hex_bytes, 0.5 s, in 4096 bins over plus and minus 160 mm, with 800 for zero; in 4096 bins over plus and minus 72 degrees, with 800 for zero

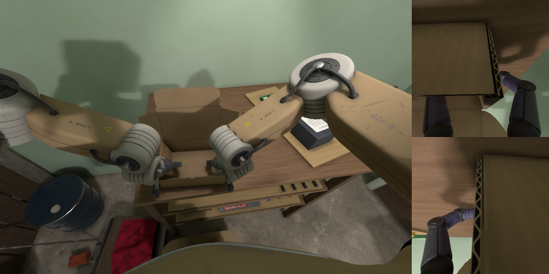R 59 535 317, -6 84 54, -99 0 -10, 6, tips 0 -14 129, 0 9 130. L -151 519 289, -4 86 51, -100 1 -8, 20, tips 0 18 129, 0 -19 129. Base. Head -9 50. Camera 539, 0 77 64, 100 0 0

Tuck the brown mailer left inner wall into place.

800800800800800800FAC8008008008008008008068227FA800800800FFF8007B97E18008487E2800800800800800
